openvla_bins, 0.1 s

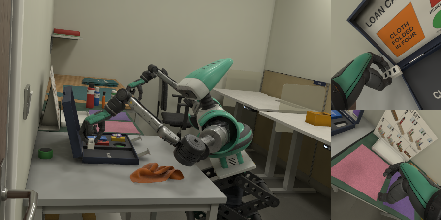R -193 -60 2215, -12 97 19, -95 -6 -31, 51, tips 15 14 124, 24 80 125, 6 80 125, -10 40 66, -21 39 59. L -295 120 1474, -16 97 18, 97 11 23, 20, tips 15 -30 124, 24 -64 125, 7 -65 125, -10 -42 56, -22 -42 51. Base. Camera 541, 12 -97 -19

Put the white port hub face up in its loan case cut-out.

128 128 128 128 128 128 136 128 128 128 128 128 128 128 128 128 128 128 128 128 128 128 131 123 146 125 148 134 14 128 128 128 128 128 128 128 128 128 128 128 128 128 128 128 128 128 128
